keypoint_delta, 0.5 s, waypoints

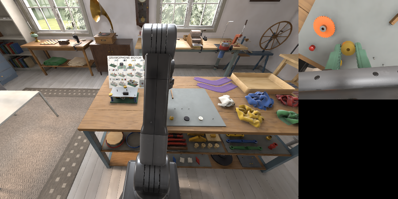R 116 542 671, 0 100 0, 74 0 67, 27. Base. Head 3 41. Camera 679, 0 66 75, 100 0 0

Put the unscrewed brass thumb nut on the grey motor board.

R554513485514500532486500469 B500500500 E499500
